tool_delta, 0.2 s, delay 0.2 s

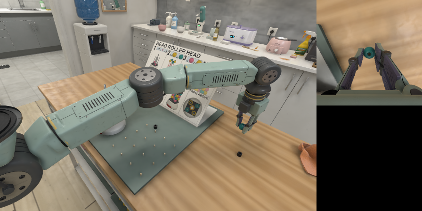R 372 410 481, 15 98 9, 50 0 -87, 27. Base. Camera 470, 3 57 82, 100 -6 0

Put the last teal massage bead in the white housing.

R455490419499499505495 B500500500
